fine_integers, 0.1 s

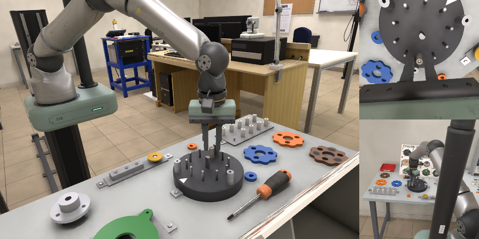R 644 259 66, 0 0 -100, -69 -72 0, 20. Base. Camera 1055 -118 389, -76 51 -40, 58 81 -6
64400,25892,6640,29158,-11678,-81,1973,0,0,0

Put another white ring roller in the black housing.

62965,27897,9174,29725,-10137,-80,1973,-12,0,0
